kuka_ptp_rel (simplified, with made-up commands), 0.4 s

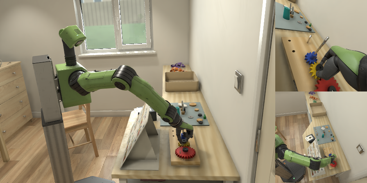R joints -50 119 87 8 115, 515 -480 67, 1 1 -100, 100 10 1, 11, tips 16 29 124, 16 66 125, 6 45 70, -10 42 62. Torso joints 620. Base. Camera -103 -1413 737, 35 88 -32, 92 -39 -6

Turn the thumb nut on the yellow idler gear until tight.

PTP_REL {A1 -0.13, A2 0.12, A3 -0.11, A4 0.06, A5 0.12}
GRIP(18.6)
SET_thumb({thumb_x -8.3, thumb_y -12.9, thumb_z 2.6})
SET_index({index_x 4.4, index_y 11.9, index_z 2.6})
